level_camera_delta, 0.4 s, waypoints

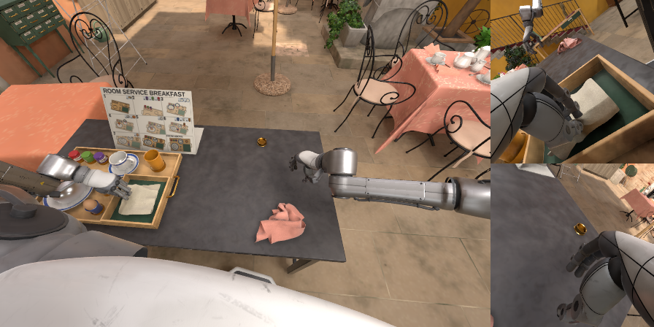R 220 650 411, 0 100 -1, -46 1 89, 51, tips 13 17 134, 26 84 135, 7 85 135, -11 44 71. L -494 706 340, 25 97 -2, -97 25 7, 0, tips 18 -44 133, 26 -59 135, 7 -57 134, -11 -46 61. Base. Head 14 54. Camera 1577, 0 81 58, 100 0 0

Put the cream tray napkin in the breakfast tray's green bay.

R500500500500501500499t500500500i500500500m500500500r500500499 L500500500500500501528t497515502i499487501m500485502r500502511 B500500500
